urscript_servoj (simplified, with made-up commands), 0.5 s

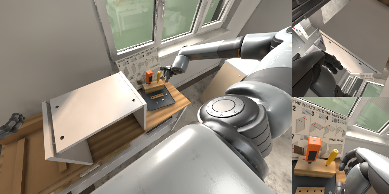R joints 50 105 -76 105 -119 36 -102, 500 -456 998, 7 13 -99, 79 -61 -2, 14, tips 17 25 108, 26 67 109, 6 44 75, -13 40 67. L joints 36 113 -65 112 6 61 -48, 495 274 1208, 73 -68 -8, 62 62 48, 64, tips 17 -7 124, 27 -87 125, 6 -87 124, -16 -87 121. Torso joints 767. Base. Head -33 54. Camera 112 -40 1518, 50 -32 -80, -54 -84 0
right: servoj([0.8715, 1.8256, -1.3339, 1.8380, -2.0753, 0.6325, -1.7752])
right: rq_move(218)
right: set_thumb([0.017, 0.025, 0.108])
right: set_index([0.026, 0.067, 0.109])
right: set_middle([0.006, 0.044, 0.075])
right: set_ring([-0.013, 0.040, 0.067])
left: servoj([0.6289, 1.9691, -1.1276, 1.9609, 0.1010, 1.0562, -0.8294])
left: rq_move(85)
left: set_thumb([0.017, -0.007, 0.124])
left: set_index([0.027, -0.087, 0.125])
left: set_middle([0.006, -0.087, 0.124])
left: set_ring([-0.016, -0.087, 0.121])
set_torso([0.767])
set_base([0.000, 0.000, 0.0000])
set_head([-0.5678, 0.9339])

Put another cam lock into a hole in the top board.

right: servoj([0.8138, 1.5863, -1.4756, 1.5844, -2.3510, 0.5714, -1.4688])
right: rq_move(217)
right: set_index([0.026, 0.068, 0.109])
right: set_ring([-0.013, 0.040, 0.066])
left: servoj([0.6285, 1.9684, -1.1281, 1.9613, 0.1010, 1.0554, -0.8305])
left: set_thumb([0.017, -0.006, 0.124])
left: set_ring([-0.017, -0.087, 0.121])
set_base([0.000, 0.000, -0.0002])
